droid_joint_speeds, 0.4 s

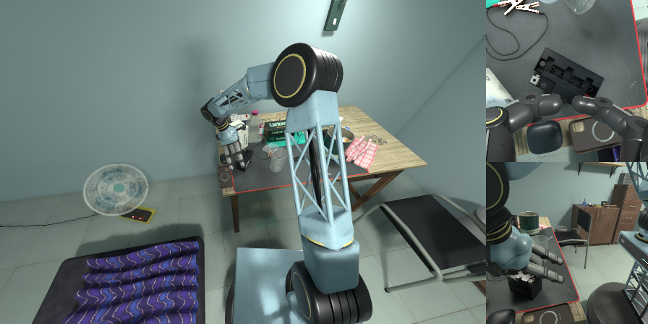R joints -11 38 28 94 -38 73 -126, 664 248 861, -2 -41 -91, -100 -1 3, 11, tips 0 -18 158, 30 123 159, 0 16 160, -30 124 157. Torso joints 347. Base. Head 2 48. Camera 19 206 1497, 67 2 -74, 3 -100 0

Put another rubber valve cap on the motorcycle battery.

[0.44, -0.16, 0.14, 0.24, 0.56, -0.63, -0.50, 0.93, 0.000, 0.000, 0.000, 0.000, 0.001, -0.003, 0.000, 0.000, 0.000, 0.000, 0.000, 0.000, 0.002, 0.000, 0.000, 0.000, 0.00, 0.00]
